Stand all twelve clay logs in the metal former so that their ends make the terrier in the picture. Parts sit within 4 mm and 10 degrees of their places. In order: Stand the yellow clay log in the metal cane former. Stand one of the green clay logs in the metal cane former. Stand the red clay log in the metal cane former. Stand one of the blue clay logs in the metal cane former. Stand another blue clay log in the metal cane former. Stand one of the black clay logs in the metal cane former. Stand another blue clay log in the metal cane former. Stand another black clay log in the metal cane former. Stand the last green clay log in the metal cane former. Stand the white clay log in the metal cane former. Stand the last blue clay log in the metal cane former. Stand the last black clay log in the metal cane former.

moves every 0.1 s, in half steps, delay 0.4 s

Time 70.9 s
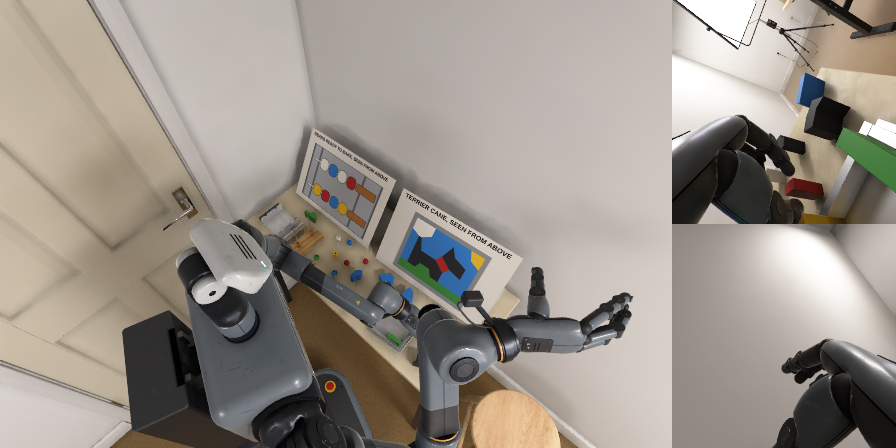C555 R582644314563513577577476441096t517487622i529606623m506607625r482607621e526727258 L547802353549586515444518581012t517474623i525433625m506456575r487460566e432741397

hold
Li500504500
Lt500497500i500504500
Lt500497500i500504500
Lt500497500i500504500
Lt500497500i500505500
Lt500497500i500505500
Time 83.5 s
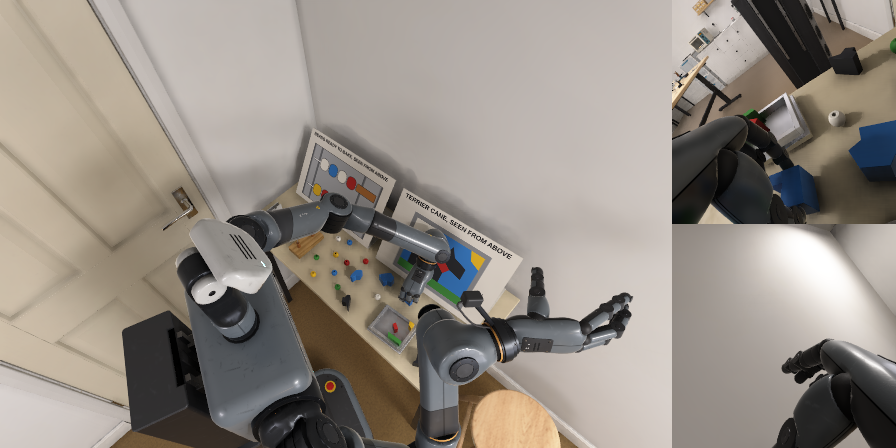C555 R582644314563513577577476441096t517487622i529606623m506607625r482607621e526727258 L536802389500600500555500584021t516480623i526428625m506456574r487459566e479708406

L498474499500498500500m500500497r500500497
L497456493498490499500m500500497
L495442486500478500500m500500497r500500497
L492440474500460500500e458462558
L487450461499442502500m500500497r500499497e448464559
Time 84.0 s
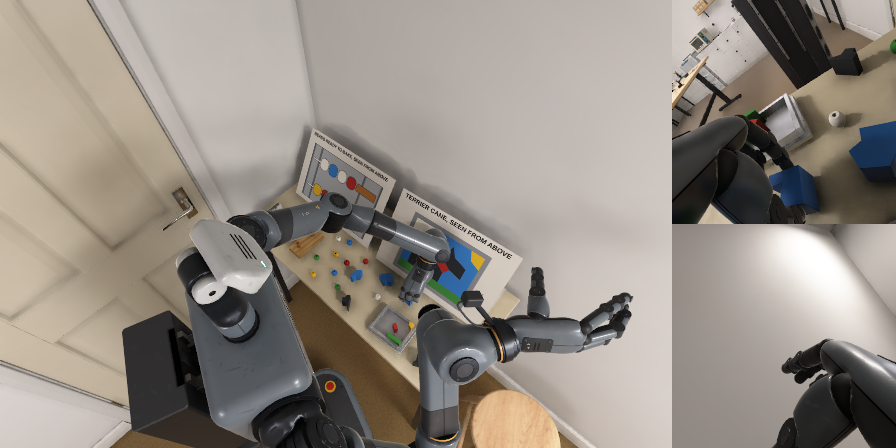C555 R582644314563513577577476441096t517487622i529606623m506607625r482607621e526727258 L536801389500600500555500584020t516479623i526430625m506456571r487459563e479707406

L482468453499430502500e440474553
L482486450497426500500m500500497r500499498e440482543
L485496452498430499500
L487498456500434500500
L488500459500442500500m500499499r500499499
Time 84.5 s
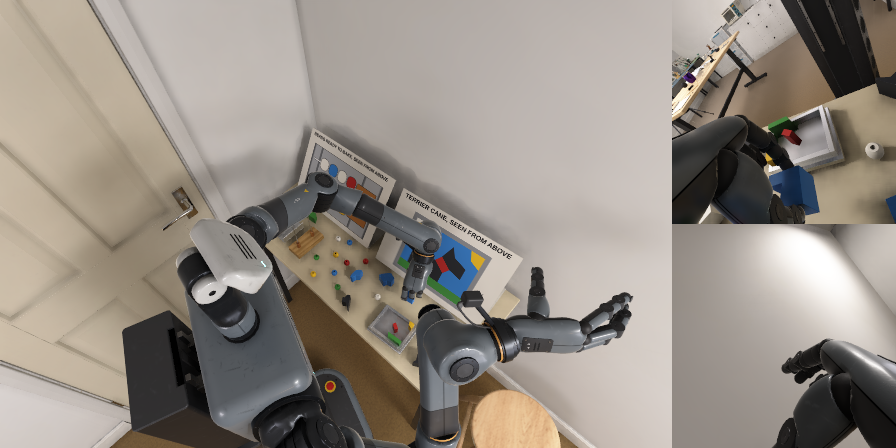C555 R582644314563513577577476441096t517487622i529606623m506607625r482607621e526728258 L535788384500600501528499596020t516479623i526430625m506456567r487459559e469699420

L489500465498448499500
L489500467498452499500
L491500469498456499500
L489500467498456499500
L487502466500452500500
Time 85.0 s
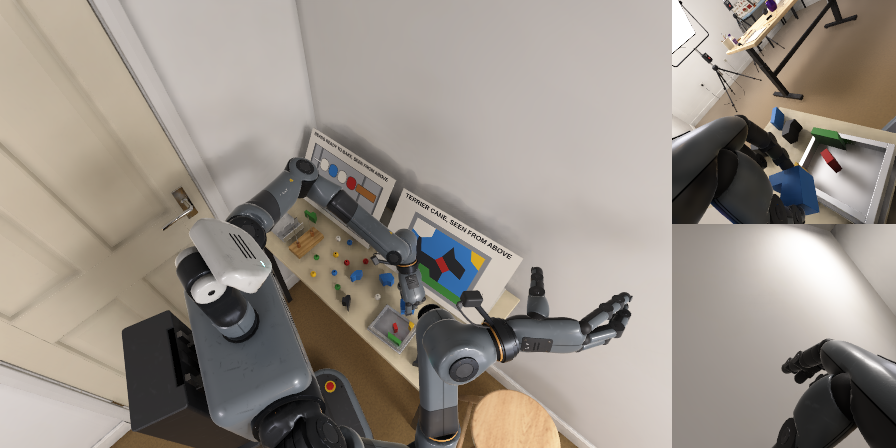C555 R582644314563513577577476441096t517487622i529606623m506607625r482607621e525727258 L531786372500600501467499594020t516479623i526430625m506456564r487458557e456694428

L489502465500448500500
L491502464498446499500
L492506470501450498500
L492510474501456498500
L496512482501472498500
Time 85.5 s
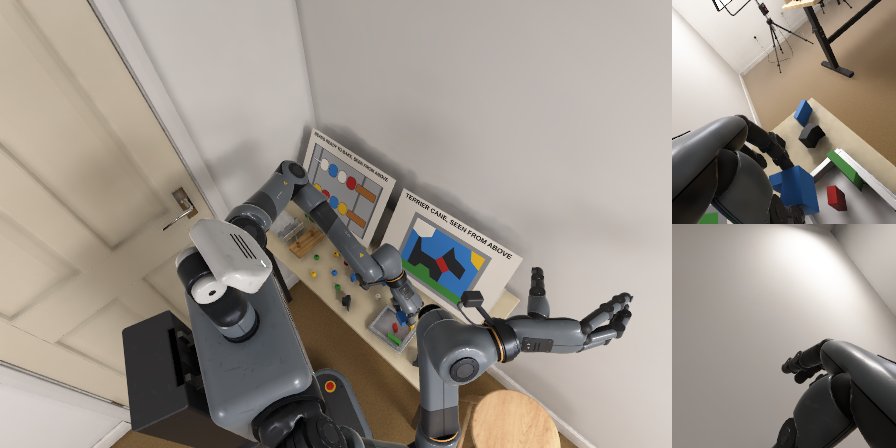C555 R582644314563513577577476441096t517487622i529606623m506607625r482607621e525727258 L528786363499600500430499572020t516479623i526430625m506455563r486457556e447700429

L499514492501486498500
hold
hold
hold
Lt503489498
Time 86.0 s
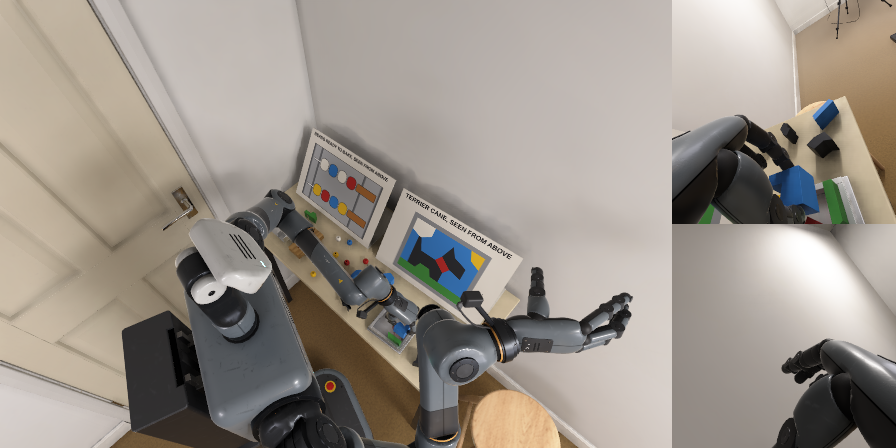C555 R582644314563513577577476441096t517487622i529606623m506607625r482607621e525727258 L526788355500600499408500539020t516479623i526430625m506455563r486457556e436719420

hold
L498500499500504500500
L497502498501506498500
L497504498
L498510499
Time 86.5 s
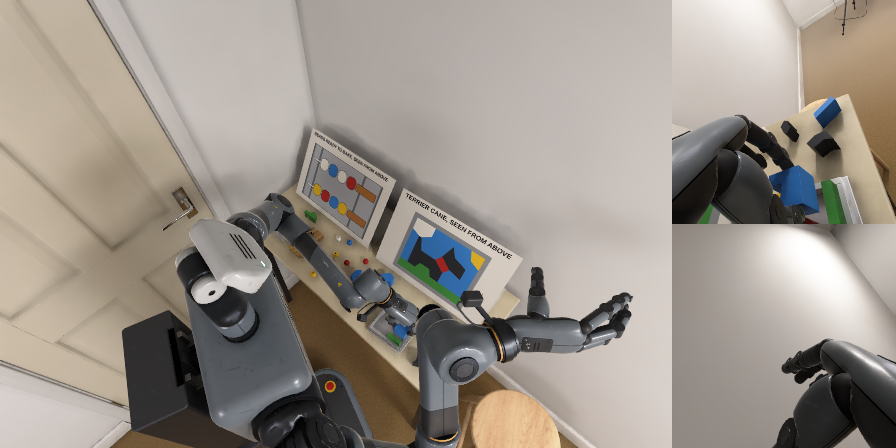C555 R582644314563513577577476441096t517487622i529606623m506607625r482607621e525727258 L526789355501600500407501537020t516479623i526430625m506455563r486457556e435721419

L500512500
L500510500
L498510499
L497510500
L496510502
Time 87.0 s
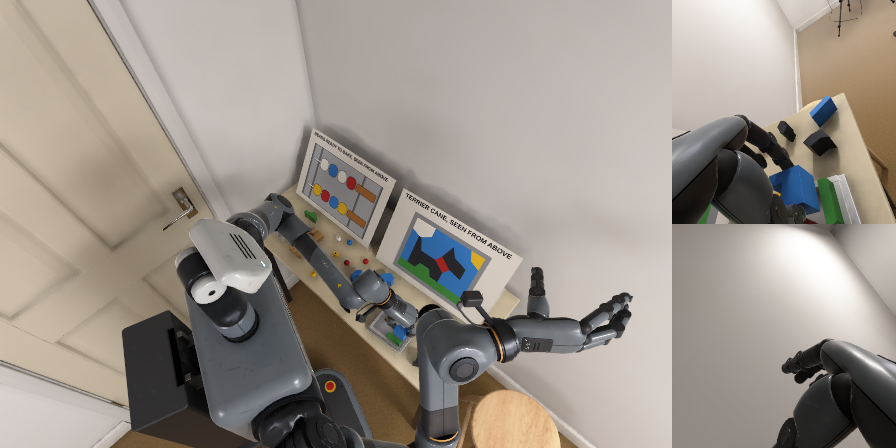C555 R582644314563513577577476441096t517487622i529606623m506607625r482607621e525727258 L526790354501600500408501539020t517479623i526430625m506455563r486457556e435721419

L494510501
L494510501
L494510501
L497510500
L500510500
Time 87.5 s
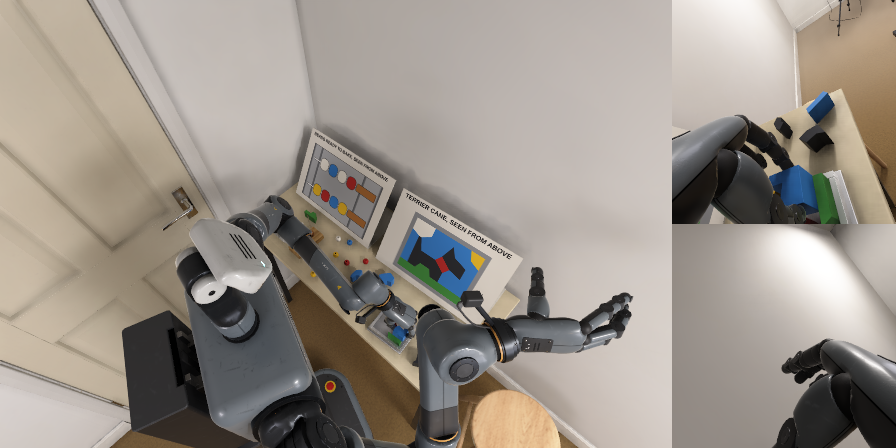C555 R582644314563513577577476441096t517487622i529606623m506607625r482607621e525727258 L525793355501600500408501539020t517479623i526430625m506455563r486457556e434722418

L500510500
L498512499
L498512499
L500510500497500500500
L502510501493500500500
